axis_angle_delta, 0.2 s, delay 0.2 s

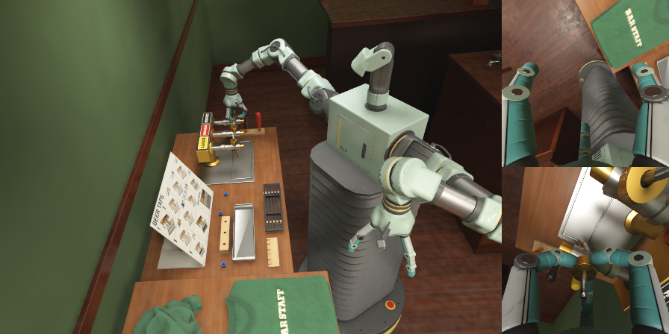R 181 -751 200, 0 0 -100, 84 -55 0, 27, tips 0 -22 132, 19 5 132, -18 15 132. L 334 358 451, 0 0 -100, 84 -54 0, 142, tips 0 82 147, 71 -41 147, -71 -41 147. Base. Camera 849 687 1204, -35 -68 -65, -86 51 -8

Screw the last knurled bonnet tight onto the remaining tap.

right position: -0.1 0.0 0.0; rotation: 0.00 0.01 -1.00 6.5; gripper: 1.2; thumb: 0.0 0.9 -0.6; index: -1.8 0.3 -0.9; middle: 0.9 -1.7 -0.9
left rotation: 0.67 0.72 -0.20 0.1
base: 0.0 0.0 0.0
